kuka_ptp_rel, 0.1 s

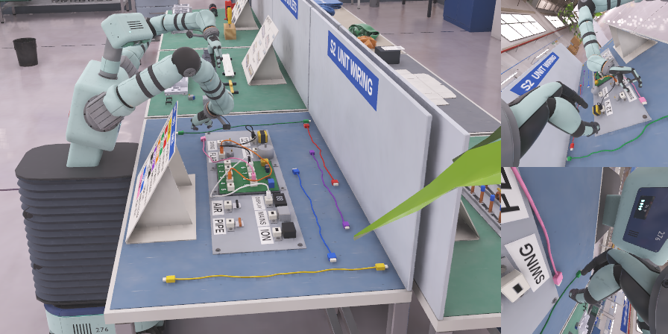R joints 139 39 -131 104 5 57 -25, 425 47 866, 12 74 -66, -99 4 -13, 20, tips 13 17 104, 13 62 105, 6 37 63. L joints 136 99 -99 107 -54 70 120, 492 231 1056, 5 -21 -98, -35 91 -21, 20, tips 13 -17 105, 13 -62 105, 5 -37 63. Torso joints 121. Base. Camera 427 -2054 1660, 8 91 -42, 100 -9 -2

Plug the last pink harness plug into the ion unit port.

R: PTP_REL {A1 -1.08, A2 0.19, A3 0.94, A4 -0.76, A5 -1.88, A6 0.91, A7 0.89}
R: GRIP(19.6)
L: PTP_REL {A1 0.18, A2 0.02, A3 0.10, A4 -0.02, A5 -0.09, A6 0.17, A7 0.12}
L: GRIP(19.9)
SET_torso({t1 -0.8})
